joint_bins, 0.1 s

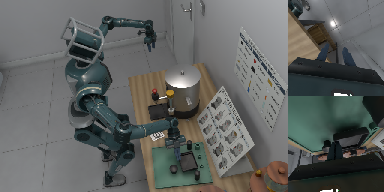R joints 99 65 -121 91 -119 83 -59, 460 -527 56, 2 -57 -82, 100 3 1, 2. L joints 108 63 -113 85 98 -83 -21, 490 417 132, 1 0 -100, 65 76 1, 44. Torso joints 335. Base. Camera 287 -1345 1432, 3 70 -71, 98 -16 -11

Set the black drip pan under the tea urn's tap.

132 133 130 147 128 140 137 0 128 128 128 128 128 128 128 103 128 128 128 128
